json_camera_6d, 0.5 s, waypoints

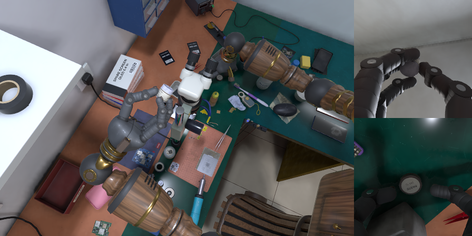R 194 -189 1091, -8 37 92, -96 22 -17, 43, tips 0 -31 129, 23 102 129, 0 30 131, -23 101 130. L -41 -43 516, 66 -71 -25, -75 -58 -31, 21, tips 0 16 145, 23 -1 142, 0 -23 148, -23 0 142. Camera 954, 4 -36 -93
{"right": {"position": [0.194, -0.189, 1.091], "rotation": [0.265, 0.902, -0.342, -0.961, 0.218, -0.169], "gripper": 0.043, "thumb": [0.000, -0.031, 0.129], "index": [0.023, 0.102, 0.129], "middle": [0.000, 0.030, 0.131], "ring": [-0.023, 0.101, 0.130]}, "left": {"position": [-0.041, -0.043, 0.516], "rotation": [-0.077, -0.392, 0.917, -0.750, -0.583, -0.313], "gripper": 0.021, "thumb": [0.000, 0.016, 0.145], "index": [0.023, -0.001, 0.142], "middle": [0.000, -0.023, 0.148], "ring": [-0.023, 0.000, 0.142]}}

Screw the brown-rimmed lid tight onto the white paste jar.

{"right": {"position": [0.193, -0.183, 1.108], "rotation": [0.264, 0.903, -0.340, -0.961, 0.217, -0.170], "gripper": 0.043, "thumb": [0.000, -0.031, 0.129], "index": [0.023, 0.102, 0.129], "middle": [0.000, 0.030, 0.131], "ring": [-0.023, 0.102, 0.130]}, "left": {"position": [-0.041, -0.043, 0.516], "rotation": [-0.077, -0.393, 0.916, -0.750, -0.582, -0.313], "gripper": 0.006, "thumb": [0.000, -0.002, 0.138], "index": [0.023, -0.001, 0.142], "middle": [0.000, 0.008, 0.135], "ring": [-0.023, 0.000, 0.142]}}
